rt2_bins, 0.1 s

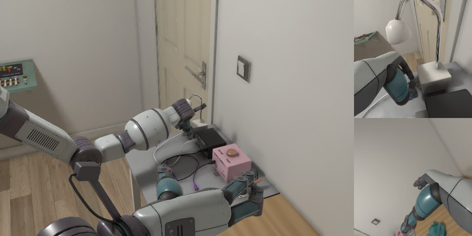R 628 -307 612, 30 92 -26, 95 -31 2, 119, tips 21 -14 152, 30 130 154, 6 130 155. L 714 701 34, 26 14 -96, 41 -91 -3, 0, tips 24 -43 133, 27 -70 135, 9 -56 78. Base. Camera 541 -753 994, 8 85 -51, 99 -10 -1

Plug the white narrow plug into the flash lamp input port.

0 128 128 128 128 128 128 0 128 128 128 128 128 128 128 128 128 129 128 128 128 128 128 255 128 127 128 128 129 128 128 128 128 128 128 128
